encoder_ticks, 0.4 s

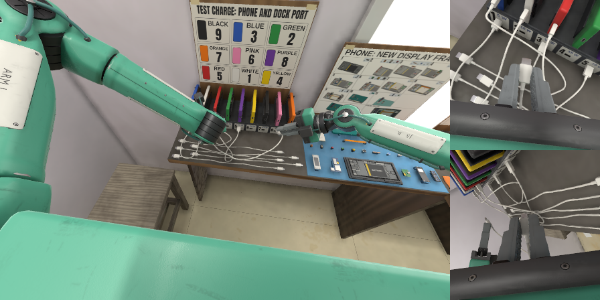R joints 74 53 -92 100 -59 34 -133, 609 -138 127, 18 79 -58, -34 -51 -79, 11. L joints 106 23 -130 118 -136 77 -52, 594 141 129, 67 22 -71, 31 -95 0, 15. Torso joints 650. Base. Camera 129 8 631, 58 8 -81, 14 -99 0
2889,2654,1000,3191,1371,2435,539,11,3249,2315,570,3393,499,2919,1459,15,650,0,0,2048

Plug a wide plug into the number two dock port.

2696,2551,1123,3191,1414,2173,344,0,3196,2523,617,3373,367,2740,1175,0,651,0,0,2048
